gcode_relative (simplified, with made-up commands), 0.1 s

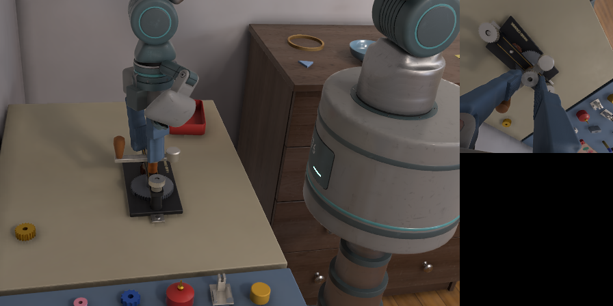R 506 110 99, -4 5 -100, -61 79 6, 27. Base. Camera 523 991 652, -15 -84 -52, -99 11 10

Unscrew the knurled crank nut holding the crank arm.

G91 G1 X-1.4 Y-0.1 Z0.1 A0.1 B0.4 C2.1 S42.3
